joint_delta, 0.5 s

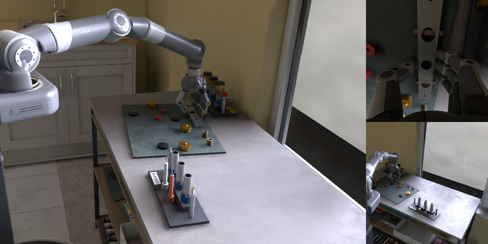R joints -14 79 -32 40 12 76 -4, 821 39 33, 3 -2 -100, 91 -41 4, 37, tips 0 -32 175, 30 28 178, 0 28 178, -30 28 178. Torso joints 816. Base. Camera -284 -1272 759, 57 71 -42, 80 -60 6

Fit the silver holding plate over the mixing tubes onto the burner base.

R483438483599524476463485t500520494i500490497m500490497r500490497 B500500500
